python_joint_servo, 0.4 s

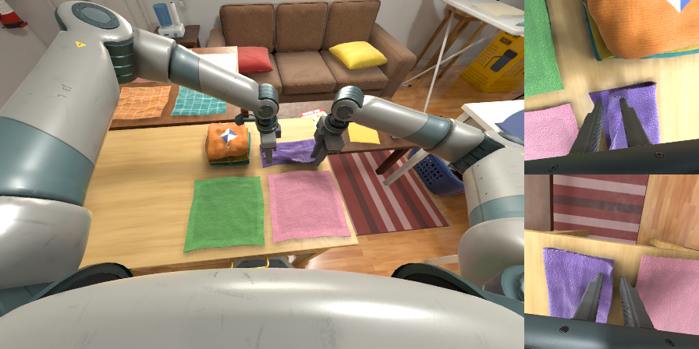R joints 66 45 -74 115 74 -91 -28, 548 -211 785, 4 7 -100, -100 -8 -4, 29. L joints 99 11 -117 101 91 -59 3, 560 -26 786, 5 -7 -100, 100 8 5, 30. Torso joints 627. Base. Head 0 57. Camera 126 -1 1338, 54 0 -84, 0 -100 0
right.servo_j([1.160, 0.794, -1.294, 2.004, 1.292, -1.586, -0.496])
right.gripper.move(0.029)
left.servo_j([1.730, 0.190, -2.048, 1.766, 1.587, -1.037, 0.058])
left.gripper.move(0.030)
torso.move(0.627)
base.move(0.000, 0.000, 0.000)
head.move(0.001, 1.001)

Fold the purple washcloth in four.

right.servo_j([1.162, 0.804, -1.308, 2.024, 1.316, -1.591, -0.479])
left.servo_j([1.732, 0.190, -2.050, 1.821, 1.587, -1.032, 0.107])
torso.move(0.628)
head.move(0.001, 0.998)
